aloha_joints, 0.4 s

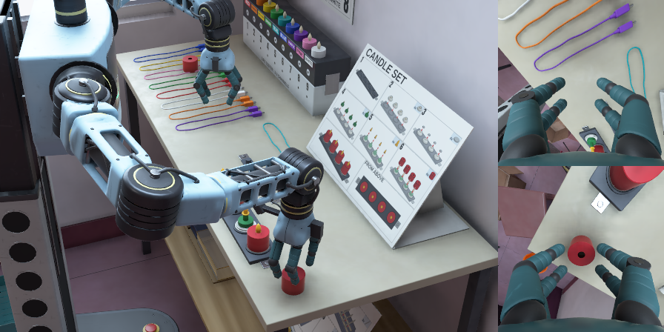R joints 80 72 -93 106 83 -78 -17, 441 -341 57, 0 0 -100, 62 78 0, 44, tips 19 -30 131, 19 30 131, -19 30 131, -19 -30 131. L joints 80 75 -87 132 -96 87 44, 358 255 111, 0 0 -100, 97 -23 0, 44, tips 19 30 131, 19 -30 131, -19 -30 131, -19 30 131. Torso joints 678. Base. Camera 207 -1400 1015, 11 82 -56, 99 -14 0
[1.400, 1.311, -1.516, 2.302, -1.677, 1.517, 0.764, 0.39, 0.019, 0.030, 0.131, 0.019, -0.030, 0.131, -0.019, -0.030, 0.131, -0.019, 0.030, 0.131, 1.388, 1.256, -1.631, 1.851, 1.450, -1.360, -0.288, 0.39, 0.019, -0.030, 0.131, 0.019, 0.030, 0.131, -0.019, 0.030, 0.131, -0.019, -0.030, 0.131, 0.678, 0.000, 0.000, 0.000]

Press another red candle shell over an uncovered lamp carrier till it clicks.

[1.400, 1.311, -1.517, 2.303, -1.678, 1.516, 0.763, 0.39, 0.019, 0.029, 0.131, 0.019, -0.030, 0.131, -0.019, -0.030, 0.131, -0.019, 0.030, 0.131, 1.367, 1.230, -1.688, 1.820, 1.424, -1.288, -0.283, 0.27, 0.019, -0.021, 0.131, 0.019, 0.021, 0.131, -0.019, 0.021, 0.131, -0.019, -0.022, 0.131, 0.678, 0.000, 0.000, 0.000]
